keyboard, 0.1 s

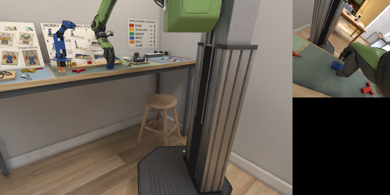R -219 146 953, 1 100 -1, 54 -1 -84, 40, tips 14 20 124, 24 75 125, 6 75 125, -10 40 66. Base. Camera 990, 0 37 93, 100 0 0

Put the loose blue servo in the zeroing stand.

> f3 j1
